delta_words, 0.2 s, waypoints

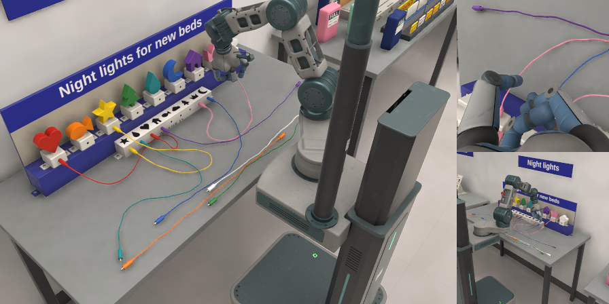R 6 938 1442, 16 95 27, -89 25 -37, 19, tips 0 -39 157, -16 0 127, 0 -2 144, 22 0 96. Base. Camera 1056, 0 67 74, 100 0 0

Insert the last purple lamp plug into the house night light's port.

R right 40 down 11 away 21 tipaway 1 cw 8 tipright 2 close 15t500500500i499500500m500492493r501500502 B500500500
